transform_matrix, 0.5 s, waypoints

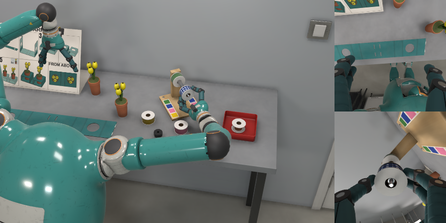R 578 -329 125, 77 64 0, -45 55 -71, 49, tips 0 -34 145, 12 32 147, -12 33 146. L 408 163 289, 0 0 -100, 0 -100 0, 126, tips 0 75 145, 12 -74 147, -12 -74 147. Base. Camera -768 -719 1272, 70 25 -66, 32 -95 -2
right matrix: 0.451 -0.448 0.772 0.578 -0.545 0.547 0.635 -0.329 -0.707 -0.707 0.003 0.125; gripper: 0.049; thumb: 0.000 -0.034 0.145; index: 0.012 0.032 0.147; middle: -0.012 0.033 0.146
left matrix: 1.000 0.000 0.001 0.408 0.000 -1.000 0.000 0.163 0.001 0.000 -1.000 0.289; gripper: 0.126; thumb: 0.000 0.075 0.145; index: 0.012 -0.074 0.147; middle: -0.012 -0.074 0.147
base: 0.000 0.000 0.000

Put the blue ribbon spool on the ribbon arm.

right matrix: 0.450 -0.448 0.773 0.588 -0.545 0.548 0.635 -0.321 -0.708 -0.706 0.002 0.124; gripper: 0.035; thumb: 0.000 -0.018 0.142; index: 0.012 0.021 0.144; middle: -0.012 0.021 0.144
left matrix: 1.000 0.000 0.000 0.408 0.000 -1.000 0.000 0.163 0.000 0.000 -1.000 0.289
